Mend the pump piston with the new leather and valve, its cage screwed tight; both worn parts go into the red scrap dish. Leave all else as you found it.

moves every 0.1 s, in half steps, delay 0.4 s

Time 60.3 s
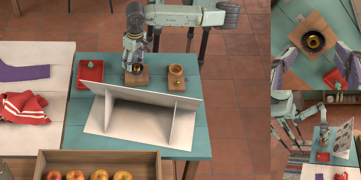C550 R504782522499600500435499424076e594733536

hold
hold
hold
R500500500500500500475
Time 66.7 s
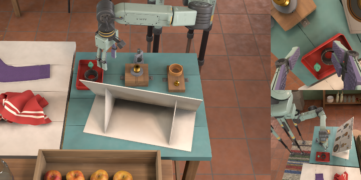C550 R481779522499600499442499419065e570730535

R610502509
R608502508e600512527
R609502506e597518530
R610504507
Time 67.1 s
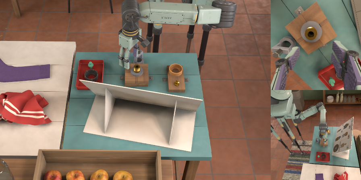C550 R504778524499600499442499418065e593729538

R610506507
R606514508
R598524507
R569534505e557532533
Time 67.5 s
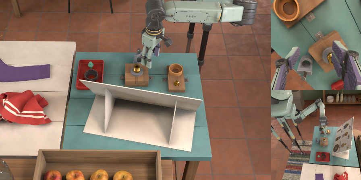C550 R526779525499600499442499418065e614731545

R543536502e534528518
R518524501e515516506
hold
hold
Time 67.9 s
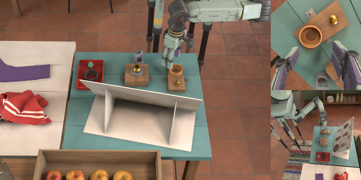C550 R546783527499600499442499418065e631736555

hold
R498516499500500500511
R496532499
R496542501
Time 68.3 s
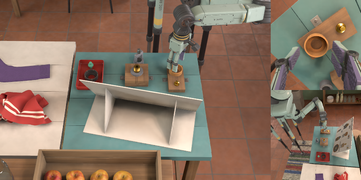C550 R548786527500600500442500419065e633739555

R498542499
R502532501
R500522500
hold
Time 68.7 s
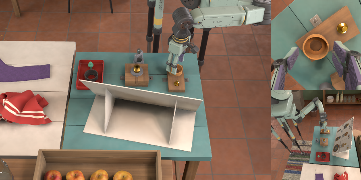C550 R547792527500600500442500418076e633741555

hold
R500500500
hold
R500500500500500500475
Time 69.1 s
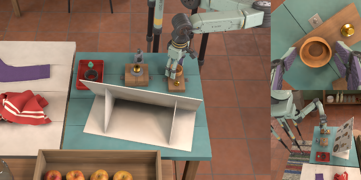C550 R547797527500600500442500419076e633743554

hold
hold
hold
hold
hold
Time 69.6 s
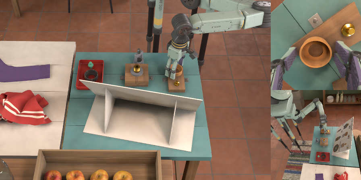C550 R547797527500600500442500419070e633743554

hold
R500500500500500500494
R500498500
R500490500
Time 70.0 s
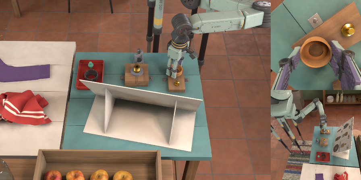C550 R547797527500600500442500419056e633743554

R500476500
R494458498
R484446497e481476493
R462440495e462472479
R440442493
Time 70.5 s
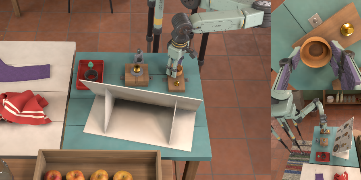C550 R547794527500600500442500419056e633742555

R418454489
R408472488
R404486487
R404496487e414492461
